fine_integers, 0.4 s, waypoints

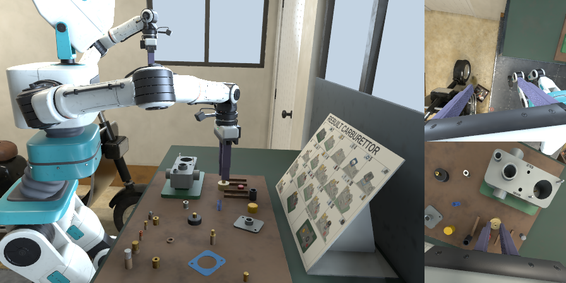R 538 -182 66, 0 0 -100, 2 100 0, 24. L 336 413 318, 0 0 -100, 0 -100 0, 128. Base. Camera 293 -1062 455, 21 93 -29, 98 -22 2
53796,-18179,6603,252,31399,23,2434,33645,41345,31782,31408,6,-4,12800,0,0,0

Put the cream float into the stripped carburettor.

53693,-18104,5171,251,31415,15,2434,33652,41340,31781,31409,7,-3,12800,-1,3,2
